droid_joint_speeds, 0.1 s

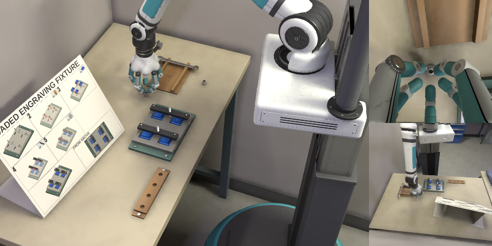R joints 20 58 96 1 26 -129, 561 -184 43, 0 1 -100, -31 95 0, 29, tips 0 -26 145, 20 -6 145, 12 17 145, -12 16 145, -20 -6 145. Torso joints 874. Base. Camera 157 1304 1364, 13 -70 -70, -98 -18 1

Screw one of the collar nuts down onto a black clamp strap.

[0.00, 0.01, -0.01, 0.00, 0.01, 0.00, 0.81, 0.000, 0.036, -0.018, -0.051, 0.017, -0.027, -0.034, -0.044, -0.026, 0.036, -0.043, -0.026, 0.046, 0.017, -0.026, -0.001, 0.000, 0.000, 0.00]
